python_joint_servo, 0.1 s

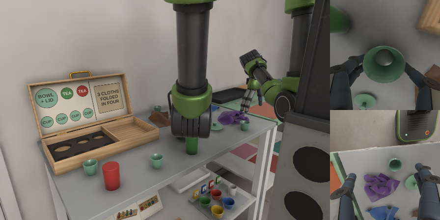R joints 33 -16 131 -32 -90 -130, 299 -432 973, 0 0 -100, 0 100 0, 126, tips 0 -75 146, 12 74 147, -12 74 147. L joints -48 10 91 -34 -78 -122, 449 -97 898, 0 0 -100, 99 17 0, 74, tips 0 45 145, 12 -46 147, -12 -46 146. Torso joints 718. Base. Camera -204 505 1290, 75 -58 -32, -62 -79 -1
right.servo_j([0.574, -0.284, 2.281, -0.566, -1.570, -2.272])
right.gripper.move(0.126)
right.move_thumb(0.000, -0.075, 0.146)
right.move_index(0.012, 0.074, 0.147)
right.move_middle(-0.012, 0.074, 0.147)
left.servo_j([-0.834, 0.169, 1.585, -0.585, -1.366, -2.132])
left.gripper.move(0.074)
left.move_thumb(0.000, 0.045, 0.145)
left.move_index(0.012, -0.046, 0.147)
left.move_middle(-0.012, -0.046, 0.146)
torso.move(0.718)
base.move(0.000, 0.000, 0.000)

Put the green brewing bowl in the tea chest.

left.servo_j([-0.834, 0.170, 1.609, -0.582, -1.388, -2.147])
left.gripper.move(0.059)
left.move_thumb(0.000, 0.035, 0.145)
left.move_index(0.012, -0.037, 0.146)
left.move_middle(-0.012, -0.036, 0.146)
